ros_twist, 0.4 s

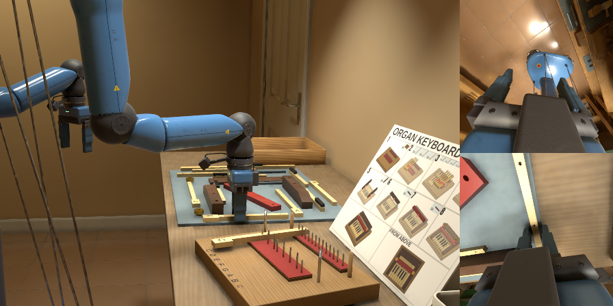R 395 -352 873, 0 0 -100, -72 -70 0, 25. L 345 216 982, 0 0 -100, 0 -100 0, 94. Base. Camera -622 -1035 1300, 80 56 -21, 58 -82 2

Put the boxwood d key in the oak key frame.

right_twist: {linear: {x: 0.000, y: 0.000, z: 0.000}, angular: {x: 0.00, y: 0.00, z: 0.00}}
right_gripper: {position: 0.000}
left_twist: {linear: {x: 0.000, y: 0.000, z: 0.000}, angular: {x: 0.00, y: 0.00, z: 0.00}}
left_gripper: {position: 0.094}
cmd_vel: {linear: {x: 0.000, y: 0.000}, angular: {z: 0.000}}
